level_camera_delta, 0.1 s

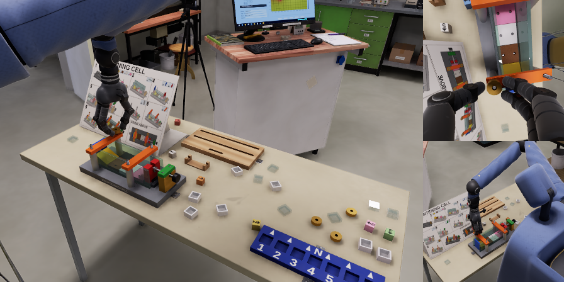R -340 588 1022, -3 100 -2, -69 -3 -72, 32, tips 0 -28 176, 15 27 178, -15 27 178. Base. Camera 727, 1 53 85, 100 -2 0

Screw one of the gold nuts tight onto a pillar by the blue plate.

R499500501500452499501t500500500i500499500m500499500
